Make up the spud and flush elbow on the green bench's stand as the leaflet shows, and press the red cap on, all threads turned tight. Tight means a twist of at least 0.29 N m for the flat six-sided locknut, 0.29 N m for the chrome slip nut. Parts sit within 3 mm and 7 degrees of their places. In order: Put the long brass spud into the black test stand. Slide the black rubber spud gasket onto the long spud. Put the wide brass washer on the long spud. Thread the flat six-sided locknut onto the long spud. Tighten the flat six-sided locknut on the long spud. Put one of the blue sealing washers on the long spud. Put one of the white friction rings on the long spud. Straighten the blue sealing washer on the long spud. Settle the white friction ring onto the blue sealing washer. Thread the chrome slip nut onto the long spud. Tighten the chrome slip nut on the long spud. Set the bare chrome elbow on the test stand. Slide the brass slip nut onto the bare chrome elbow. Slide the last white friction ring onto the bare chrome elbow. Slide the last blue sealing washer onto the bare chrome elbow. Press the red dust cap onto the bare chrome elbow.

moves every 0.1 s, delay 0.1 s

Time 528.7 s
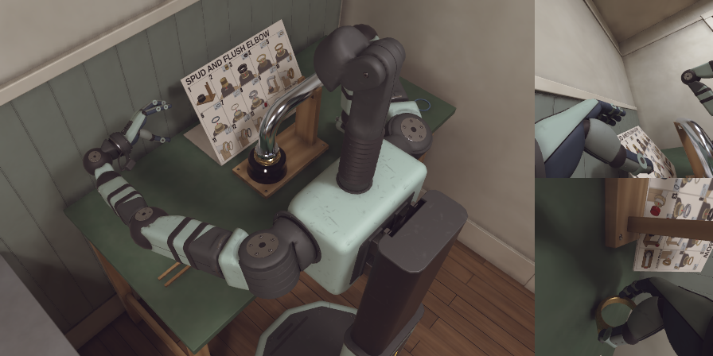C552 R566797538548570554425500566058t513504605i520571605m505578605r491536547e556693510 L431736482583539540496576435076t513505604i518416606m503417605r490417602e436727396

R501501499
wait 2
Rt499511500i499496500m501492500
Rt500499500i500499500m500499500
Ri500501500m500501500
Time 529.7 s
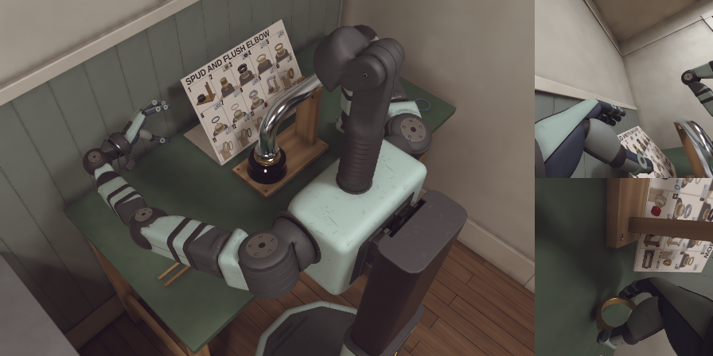C552 R566797538548570554425500566063t513501605i520572605m505581605r491536547e556693510 L431736482583539540496576435076t513505604i518416606m503417605r490417602e436727396

Rt500491499i500512500m500508500r500499504
Rt499491498r500499505
Rt499495499r500500505
Ri500504499m500500499r500499505
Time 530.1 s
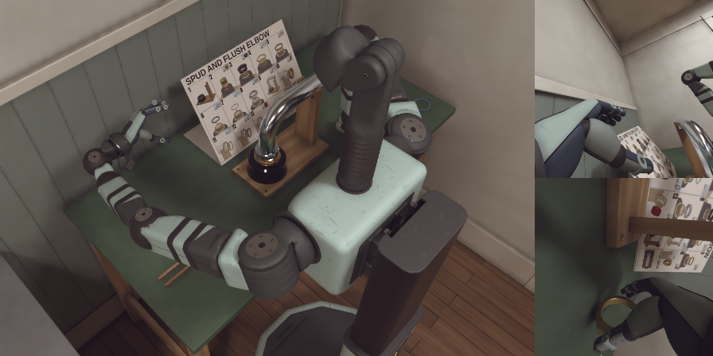C552 R566797538548570554425500566079t513493604i520583606m505588606r491535550e556693510 L431736482583539540496576435076t513505604i518416606m503417605r490417602e436727396

Rm500499500
Rr500499503
hold
R499501497500502500500
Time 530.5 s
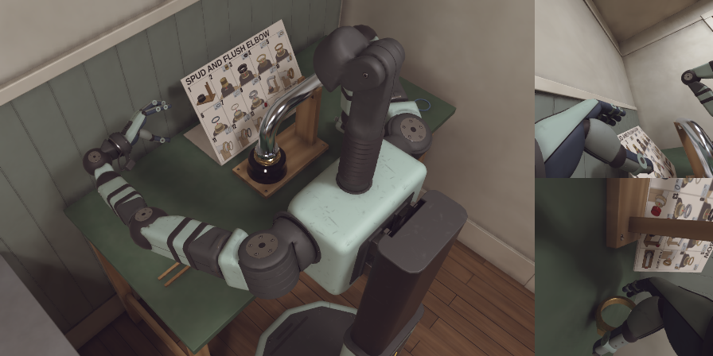C552 R566797538548570554425500566080t512491604i520587605m505587605r491534555e556693510 L431736482583539540496576435076t513505604i518416606m503417605r490417602e436727396

R498498496501505499500
R499493500499505501500e540498505
R502493502495503505500e490480495
R502495501491501508500e456473488
